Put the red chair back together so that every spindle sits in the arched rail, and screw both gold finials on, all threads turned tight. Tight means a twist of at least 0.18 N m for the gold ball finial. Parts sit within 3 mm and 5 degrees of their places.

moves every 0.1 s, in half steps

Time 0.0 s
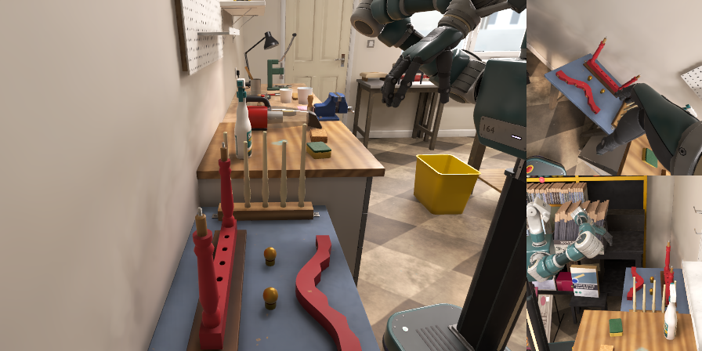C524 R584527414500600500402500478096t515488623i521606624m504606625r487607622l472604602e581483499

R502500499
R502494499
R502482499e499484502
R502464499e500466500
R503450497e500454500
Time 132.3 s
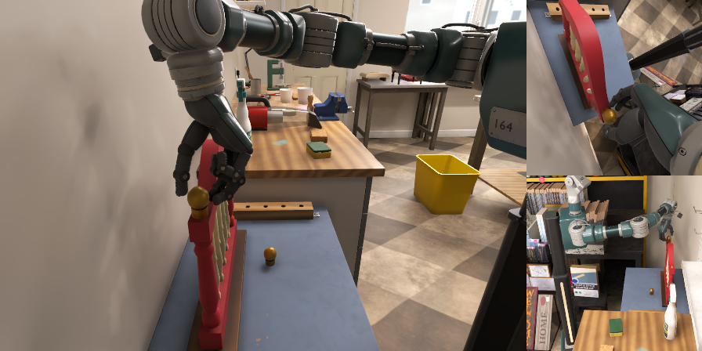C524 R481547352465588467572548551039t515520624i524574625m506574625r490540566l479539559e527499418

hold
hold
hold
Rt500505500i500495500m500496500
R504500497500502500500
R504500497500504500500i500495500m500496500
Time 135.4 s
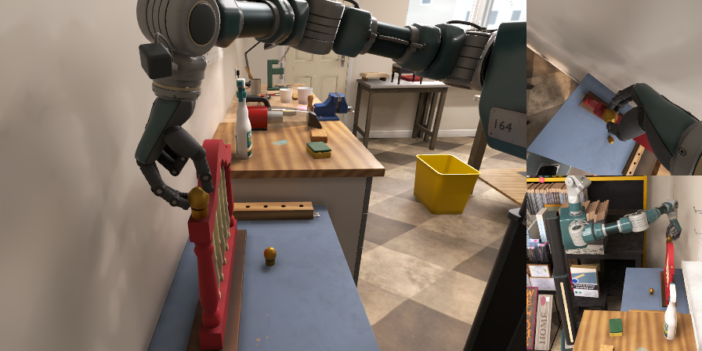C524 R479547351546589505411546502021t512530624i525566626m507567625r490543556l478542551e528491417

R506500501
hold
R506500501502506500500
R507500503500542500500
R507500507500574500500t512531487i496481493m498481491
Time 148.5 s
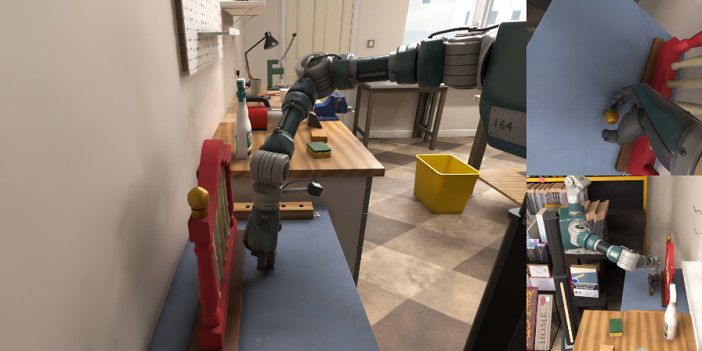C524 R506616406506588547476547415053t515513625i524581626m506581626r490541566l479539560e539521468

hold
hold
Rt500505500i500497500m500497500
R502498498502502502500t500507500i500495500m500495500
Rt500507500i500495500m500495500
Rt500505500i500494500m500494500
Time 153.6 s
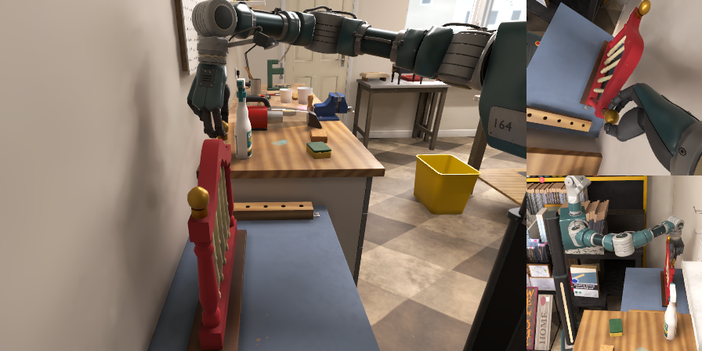C524 R479543428506588547476547415027t515526625i524567626m506568625r490543555l478542551e544495475

R506508497500498500500
R506506497500492500500
R506502497500478500500
R508500499500460500500
R510500498500428500500
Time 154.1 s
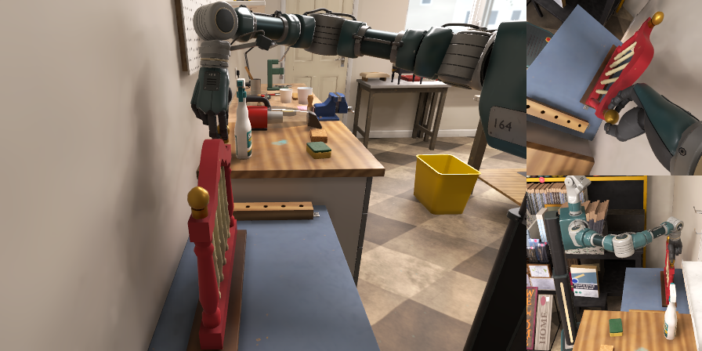C524 R479545428499588548489547413027t515526625i524567626m506568625r490543555l478542551e544496475

R512500500500400500500e500506502
R512500502500386498500e500504500
R511500504500382498500e500504500
R509502507500380498500e498506498
R508502509502380500500e498508500
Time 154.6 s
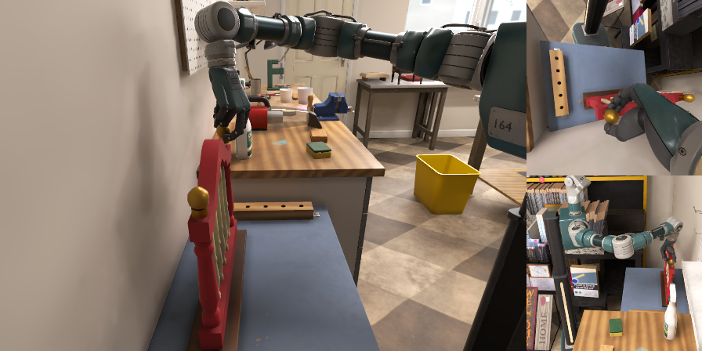C524 R480545428457588521572547449027t515525625i524566626m506567625r490543555l478542551e544497476

R506502509502380500500e498508500
R503502508502382498500e500504500
R501504508500382498500e500502500
R499504508500388498500e500502500
R501500504502426500500
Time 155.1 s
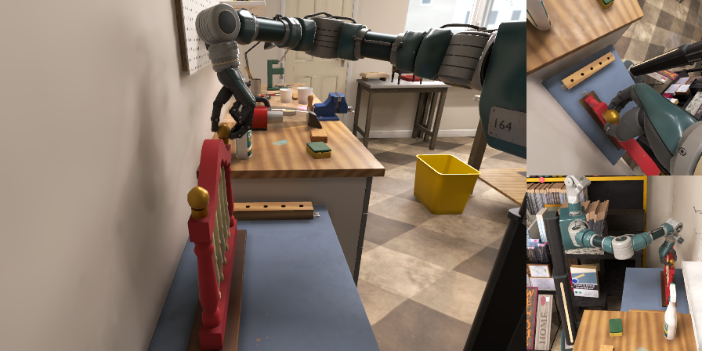C524 R480546429458588478584547527026t515526625i524566626m506567625r490543555l478542551e544498477

R502498500502470500500
hold
hold
hold
R502502500500502500500t502513497i499494498
R502504498500508500500t502517496i499492498m500494499
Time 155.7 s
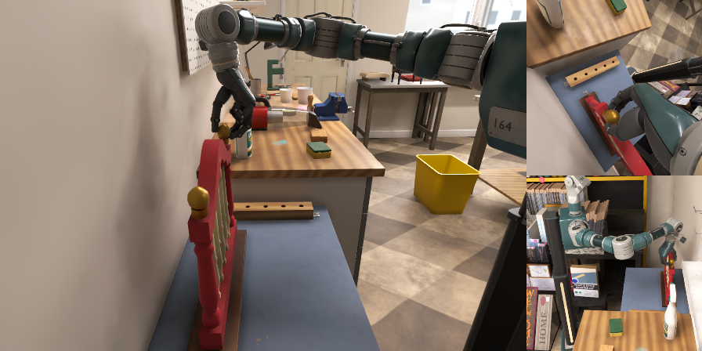C524 R480546429461588474580547538026t515526625i524565626m506567625r490543555l478542551e544498476

R502504498500520502500
R503500495500536502500m500493498
R505500493500570502500i499491497
R504500489500602500500e500500498
R504498487498618500500e500494498
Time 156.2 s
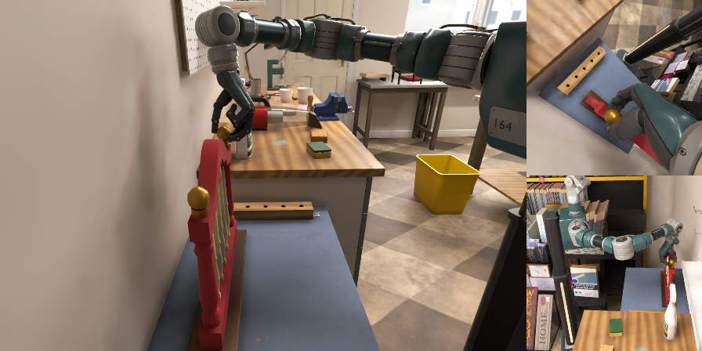C524 R479547428453588495588547497025t515527625i524566626m506567626r490543555l478542551e544499476

R502496488498622502500
R500498490500622502500
R498498490500622502500
R497498492500622500500e500494498
R495498495500624502500e500490498
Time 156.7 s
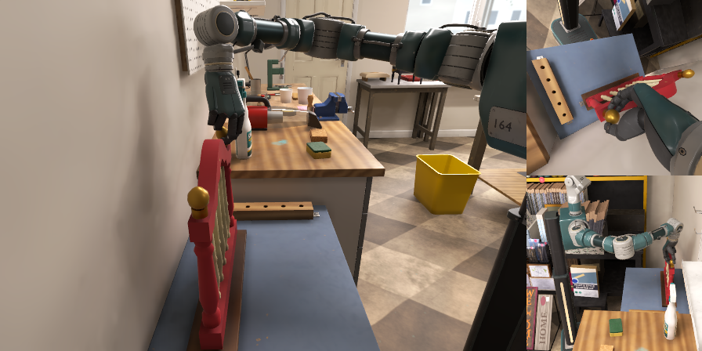C524 R479547428473588539539547421025t515527625i524566626m506567626r490543555l478542551e544498475

R495498495500624502500
R493498497500622502500
R494498501498622502500e500490498
R494498503500622502500
R495498505500622502500
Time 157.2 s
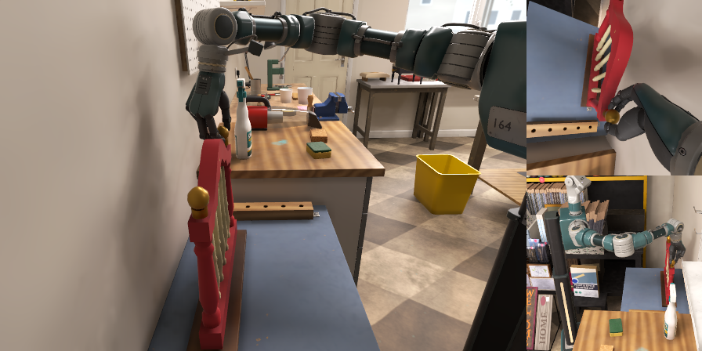C524 R478547428522588542448547428025t515527625i524566626m506567626r490543555l478542551e544495475

R497498507500622502500e500490498
R497498509500622502500
R499498508500622502500
R504498510500624500500e499490496
R506498509500624500500e502490498
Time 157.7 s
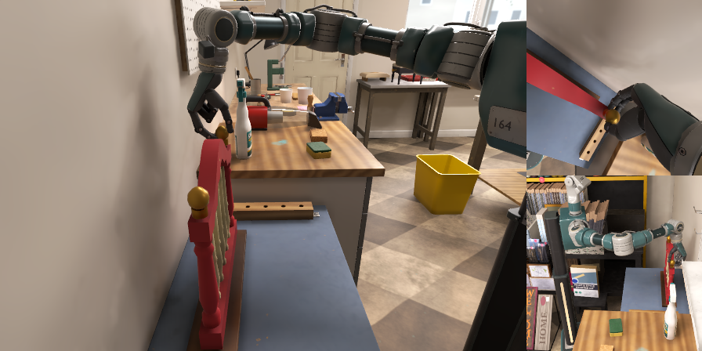C524 R478547428547588500412547512025t515527625i524566625m506567626r490543555l478542551e545493475

R508498509500622500500e500494498
R509498507500622500500e500496498
R511498506500622500500e500494498
R511498504500622500500e500496498
R512498502500622500500e498502498
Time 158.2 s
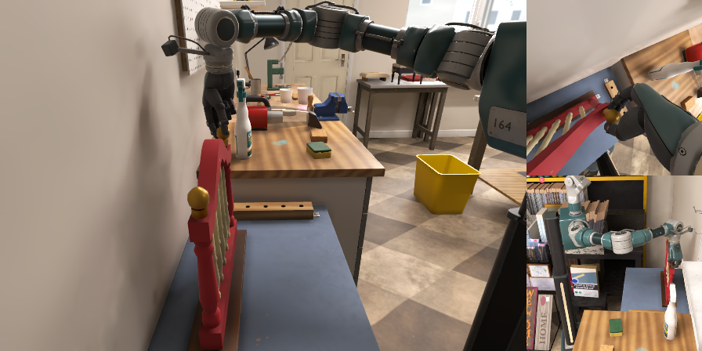C524 R478547429522588458470547583025t515527625i524566625m506567626r490543555l478542551e545491476

R514498500500622500500e498502498
R514498498500622500500e497498496
R514498498500616500500
R510498496500576500500
hold
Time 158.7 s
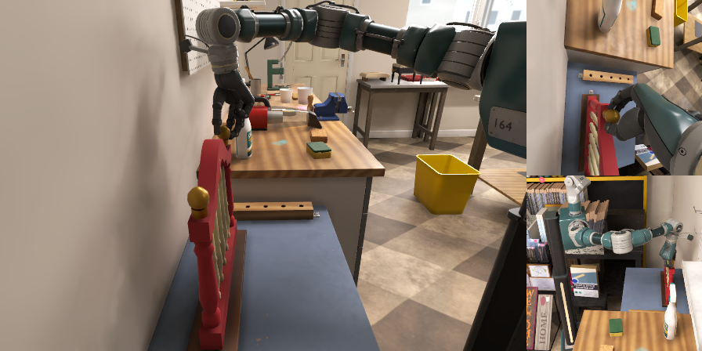C524 R479547429479588457548547574025t515527625i524566625m506567626r490543555l478542551e545491476

hold
hold
Rt501508498i499496499m500496499
R504498499500498500500t500501500i500499500m500499500
R502498500500496500500t500499500i500501500m500501500
R502498498500492500500t500499500i500502500m500502500
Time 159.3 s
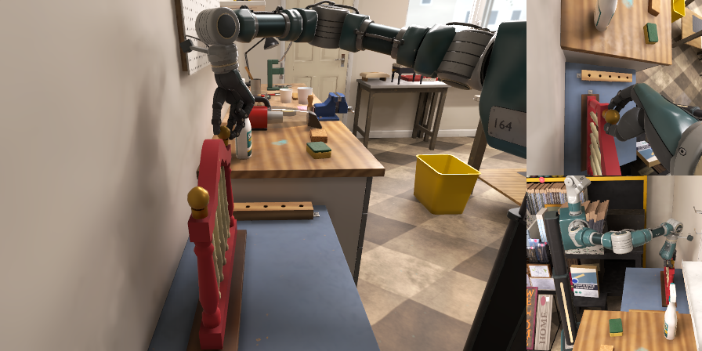C524 R479547429478588458552547571027t515525625i524566626m506568626r490543555l478542551e545491476

R502498498500480500500t500498500i500502500m500502500
R500498500500460500500t500498500i500503500m500503500
R498498500500428500500t500495500i500506500m500506500r500499504l500499503
R494498499500398500500m500504500e500498498
R493496497502382500500i499503500r500498506l501498506
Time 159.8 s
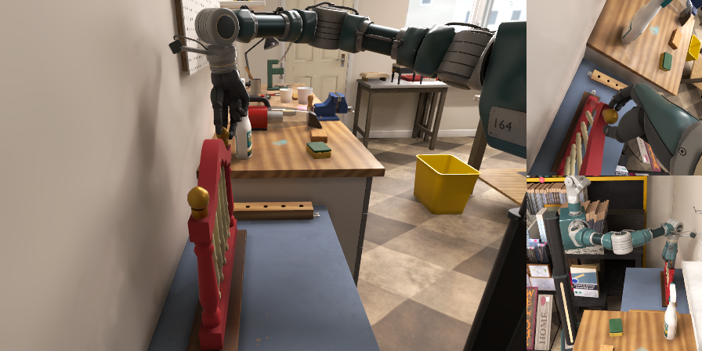C524 R479547429495588452521547586037t515521625i524572626m506574626r490542558l478541552e545492476

R493496495502378500500t500499499r500499504
R495498493502378500500m500499499r500500504l500500503
R495498493500378500500r500500503l500500502e498502498
R496496490500378500500e498500498
R500496488500378500500r500500502e498502498
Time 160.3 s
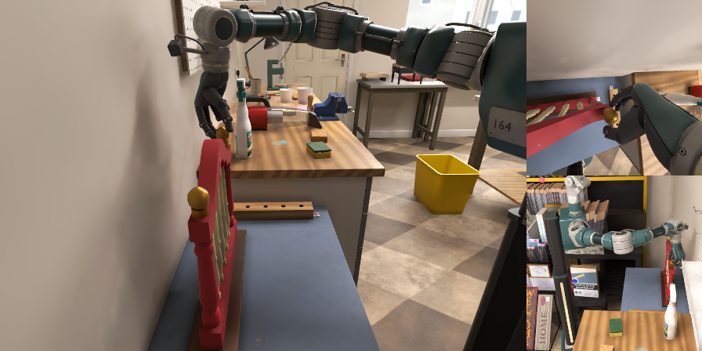C524 R478546429542588478429547552039t515519624i523574626m506573625r490541565l478539558e545492475

R502498488502378500500l501500501e498506498
R504498487500378500500r500500501
R506498489500378500500
R509500491500378500500
R509500491500378500500e496510499
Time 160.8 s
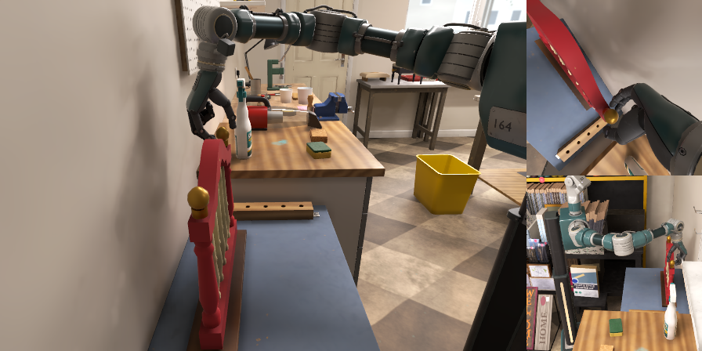C524 R478546428541588522417547470039t515519624i523574626m506573625r490541566l479539559e544495475

R511500492502378500500e498506498
R513498492502378500500e498506498
R513498494500378498500e498508498
R514498498500380498500
R514500502500380498500
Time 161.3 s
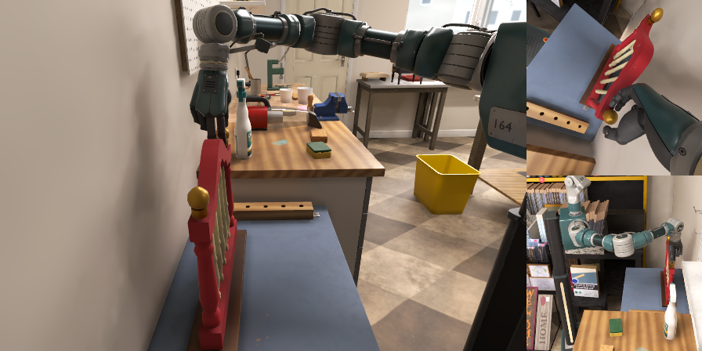C524 R479546427495588547496547412039t515519624i523574626m506573625r490541566l479539559e544496475

R513500504500378500500
R511498504500378500500e498506500
R511498504502378498500e498504498
R509498507502378498500e498504498
R506500509502378500500e500504500
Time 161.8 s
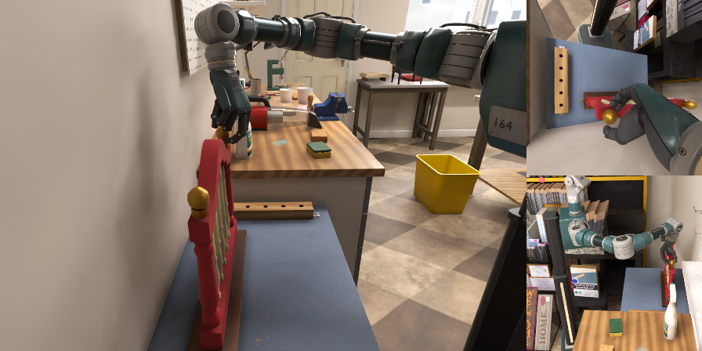C524 R480546428456588518576547455039t515519624i523574626m506573625r490541566l479539559e544498476

R504500510500378500500e500500500
R502498510500378498500
R501498508502386498500
R501498504502426500500
R502498498500470500500
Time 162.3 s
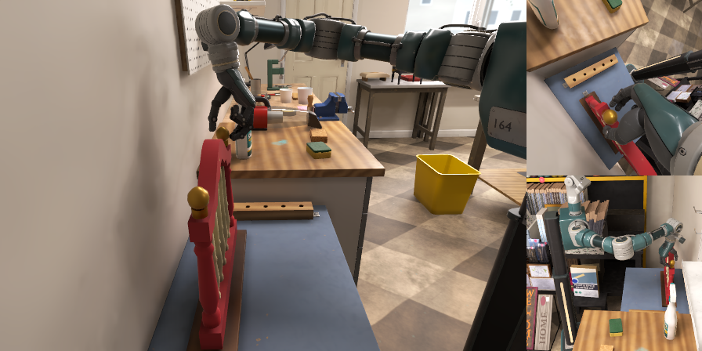C524 R480546429459588476582547534039t515519624i523574626m506573625r490541566l479539559e544499476

hold
hold
Rt500502500i500496499m500498500
R504500499500504500500t500504500i500494499m500496500
Ri500495500m500496500
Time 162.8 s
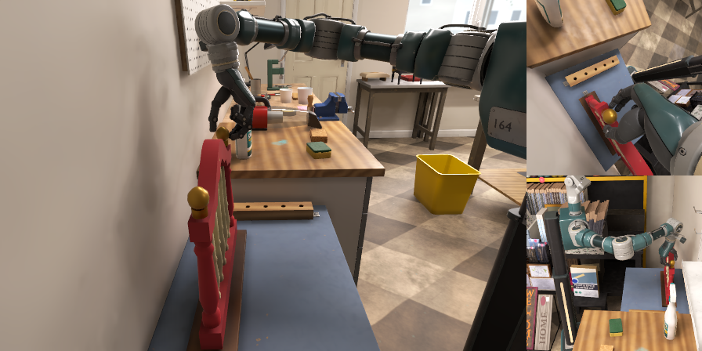C524 R480546429460588474580547537033t515522624i523569625m506571625r490541566l479539559e544499476

R504498497500506502500t500504500i500496500m500496500
R502498498500506502500t500503500i500496500m500496500
R502498498500510500500t500503500i500501500m500496500
R503498495500520500500t500504500i500501500m500496500
R503498495500532500500t500502500i500498500m500499500
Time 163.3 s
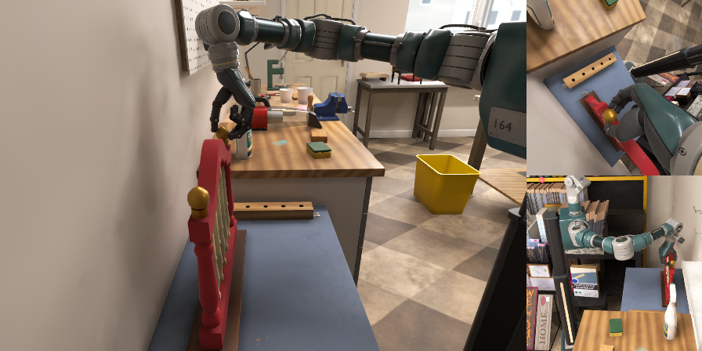C524 R480546428457588479584547528027t515526624i524569625m506566625r490541566l479539559e544499476

R505500493500554500500t501509498i499493499m500496498r500500498l500500498e500494498
R505500491500578500500t502514496i499491498m500493497r500500497
R502498489500600502500i499493498r500500497l501500497
R500498488500616502500t502514496i499492498m500493498r500500497
R500498490500624502500r500500497l501500498e500494498
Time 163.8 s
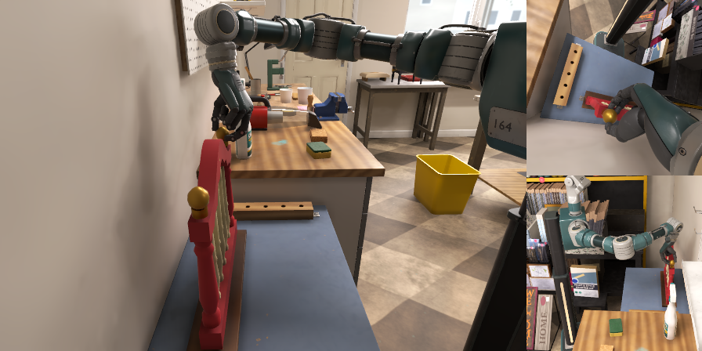C524 R479546428455588516578547459024t514527624i524567625m506565625r490541562l479539556e544499476

R498498490498624502500r500500497l500500498e500494500
R497498492498624502500t503515496i499492498r500500497l500500498e500494500
R495498495498624502500t504517496i499491498m499492497l500500498e500498500
R493498497500626502500t504520494i498490497m499491496r500501497l500501498
R494498499500626502500t505521494m500490496l500501498e500494498
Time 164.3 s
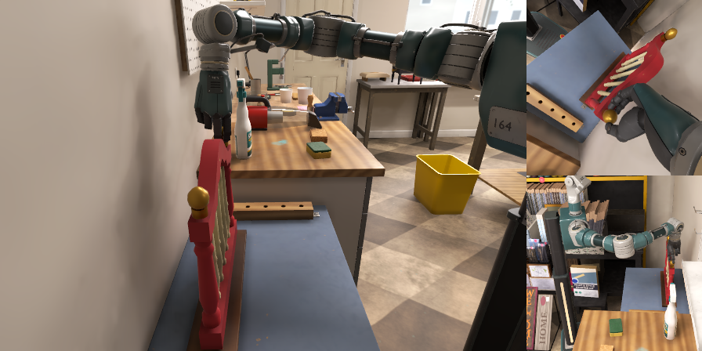C524 R478546427494588547498547412023t514527624i524566625m506565625r490541558l479540553e543497475

R494498501500626502500t505520494i498489497
R494498503500624502500r499501499l500501499e502486498
R497498505500624502500
R499498506500624502500
R501498508500624502500r500501499e502490500
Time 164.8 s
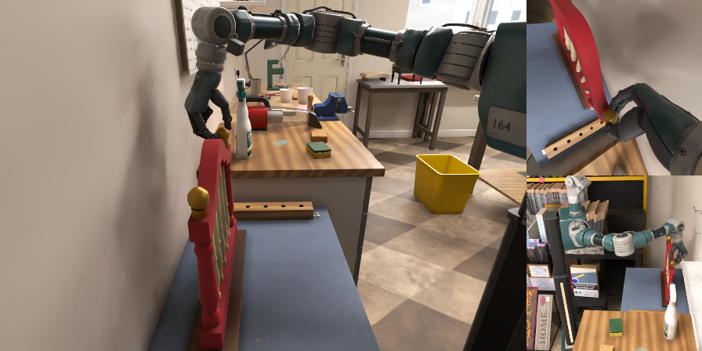C524 R478546428536588531425547453023t514528624i524567625m506565625r490542556l478541551e544494475

R504498510500624502500e502488500
R506498509500626500500e502492500
R508498509500626500500e500494498
R509498507500624500500e500496498
R511498506502624500500e500496498
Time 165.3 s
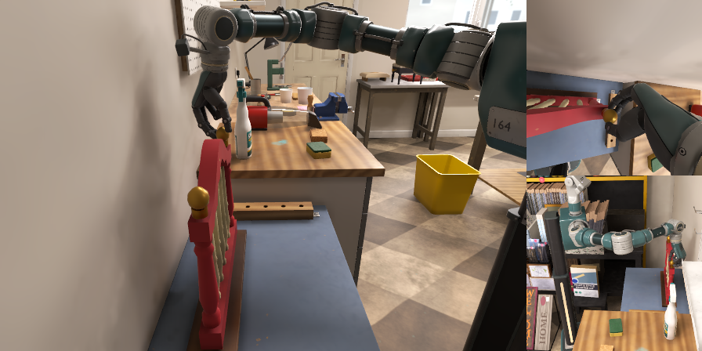C524 R478546429541588476430547553023t514528624i524567626m506565625r490543556l478541551e545492476

R513498504500624500500e500496498
R514498502500624500500e500494498
R514498500500626500500t506519494m499490496
R514498498500626500500
R514498496500624500500
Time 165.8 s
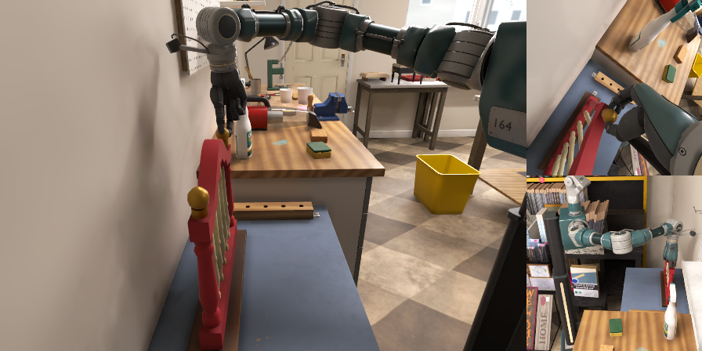C524 R479546429497588453516547587023t515528624i524567626m506565625r490543556l478541551e546491476

R513498494500616500500e497498496
R509498494500576498500
hold
hold
R502498500500500500500
hold
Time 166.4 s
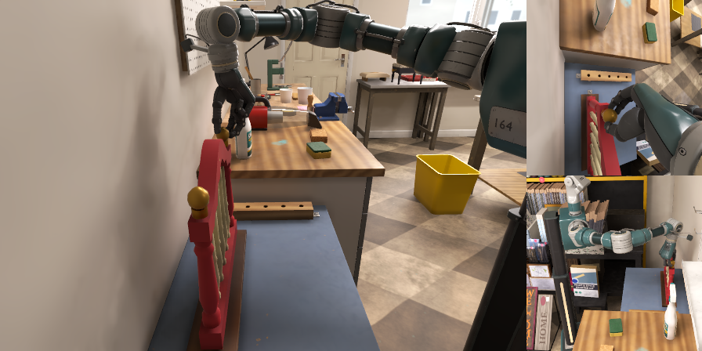C524 R479546429477588459553547571023t516528624i524567626m506565625r490543556l478541551e545491475

hold
R502498498500498500500t502514496i499490497m500493497
Rt501505499i500497499m500498499
R502498498500496500500t500499500i500501500m500501500
R502498500500492500500t500499500m500501500
R500500500500478500500t500498500i500501500m500501500
R498500500500458500500t500498500i500502500m500502500
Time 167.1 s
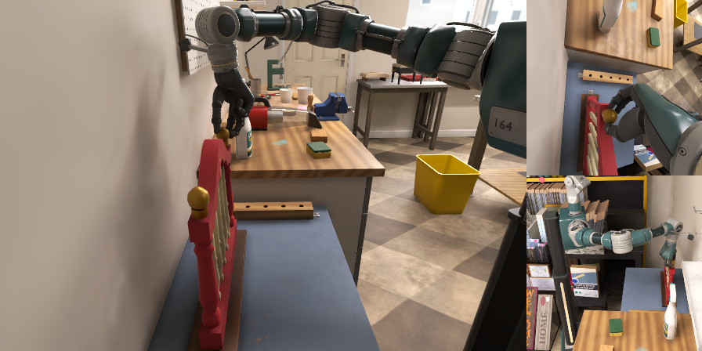C524 R479546429482588456545547576028t516525624i524570626m505567625r490543556l478541551e545491476

R496498501500426500500t500494500i500506500m500506500r500499501l500499501
R494498499500396500500i499504500m500507500r500497503l500499504e500500500
R493498497502382500500m501505500r500498506l500499503
R495498495502378500500m501502500l501499505
R495498493500378500500r500500503l501499504e498504498
